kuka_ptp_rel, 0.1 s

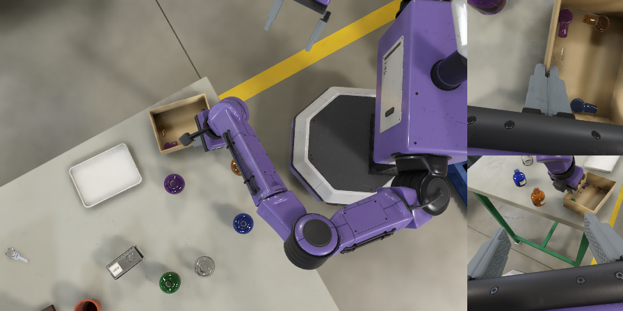R joints 144 80 62 142 110 45 -21, 381 -88 255, 35 79 -50, 92 -39 2, 94. L joints 114 29 60 98 59 82 68, 585 137 43, 39 16 -91, 37 -93 0, 4. Torso joints 675. Camera 470 323 1265, 1 -12 -99, -100 -8 -1

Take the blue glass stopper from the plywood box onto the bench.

L: PTP_REL {A1 0.36, A2 0.62, A3 -0.13, A4 1.16, A5 -0.25, A6 0.18, A7 0.41}
L: GRIP(0.0)
